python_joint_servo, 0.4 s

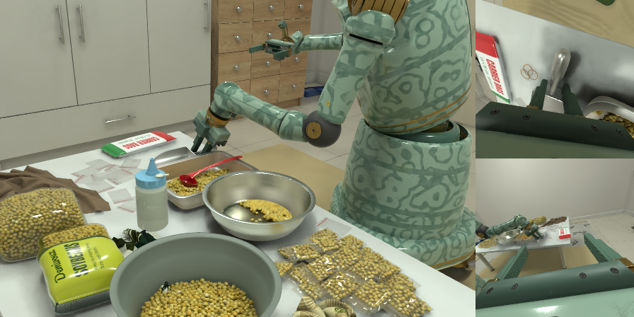R joints -8 45 35 95 -63 87 -123, 470 -428 242, 59 80 -7, 81 -59 2, 110. L joints 42 4 -31 91 157 89 -126, 626 72 27, 43 -13 -90, -66 64 -40, 30. Torso joints 19. Camera 393 1298 559, 9 -91 -40, -99 -11 3
right.servo_j([-0.135, 0.788, 0.610, 1.656, -1.097, 1.523, -2.153])
right.gripper.move(0.110)
left.servo_j([0.740, 0.064, -0.545, 1.592, 2.739, 1.548, -2.191])
left.gripper.move(0.030)
torso.move(0.019)

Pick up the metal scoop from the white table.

left.servo_j([0.720, 0.003, -0.451, 1.553, 2.714, 1.511, -2.274])
